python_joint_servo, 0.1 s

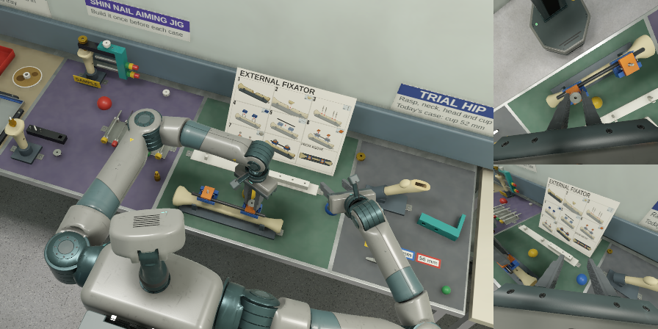R joints 36 75 -21 129 -105 62 19, 585 -352 230, 67 37 -64, 48 -88 -1, 58. L joints 89 1 -84 97 -90 96 -107, 498 -123 136, -1 0 -100, 39 92 0, 27. Torso joints 649. Base. Camera -350 -272 1635, 54 12 -83, 29 -95 6
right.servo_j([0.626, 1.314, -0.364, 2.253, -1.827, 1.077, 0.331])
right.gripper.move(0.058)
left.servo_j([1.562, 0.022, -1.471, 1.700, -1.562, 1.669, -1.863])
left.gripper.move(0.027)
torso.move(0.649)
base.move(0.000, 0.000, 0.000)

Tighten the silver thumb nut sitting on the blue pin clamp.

left.servo_j([1.562, 0.024, -1.471, 1.709, -1.567, 1.667, -2.171])
left.gripper.move(0.000)
